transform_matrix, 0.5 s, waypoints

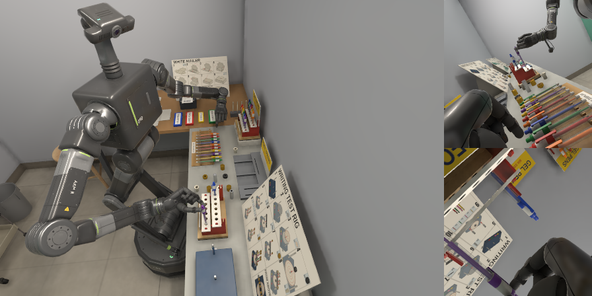R 368 -240 193, 96 -25 15, 25 97 4, 2, tips 16 34 124, 17 56 126, 7 45 63, -10 43 56, -22 42 51. L 240 417 71, -2 -55 -84, -28 81 -52, 9, tips 15 -30 124, 15 -64 126, 6 -44 74, -10 -40 66, -21 -39 60. Base. Camera 599 -689 928, -21 71 -67, 97 25 -4
right matrix: 0.153 0.247 0.957 0.368 0.004 0.968 -0.251 -0.240 -0.988 0.043 0.148 0.193; gripper: 0.002; thumb: 0.016 0.034 0.124; index: 0.017 0.056 0.126; middle: 0.007 0.045 0.063; ring: -0.010 0.043 0.056; little: -0.022 0.042 0.051
left matrix: -0.960 -0.278 -0.017 0.240 -0.223 0.806 -0.548 0.417 0.166 -0.523 -0.836 0.071; gripper: 0.009; thumb: 0.015 -0.030 0.124; index: 0.015 -0.064 0.126; middle: 0.006 -0.044 0.074; ring: -0.010 -0.040 0.066; little: -0.021 -0.039 0.060
base: 0.000 0.000 0.000

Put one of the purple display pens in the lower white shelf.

right matrix: 0.159 0.247 0.956 0.367 -0.046 0.969 -0.243 -0.234 -0.986 -0.006 0.165 0.181; gripper: 0.000; thumb: 0.017 0.045 0.121; index: 0.018 0.046 0.122; ring: -0.010 0.043 0.055
left matrix: -0.963 -0.270 -0.021 0.241 -0.216 0.811 -0.544 0.417 0.164 -0.519 -0.839 0.071; gripper: 0.008; middle: 0.007 -0.044 0.074
base: 0.001 0.000 -0.001
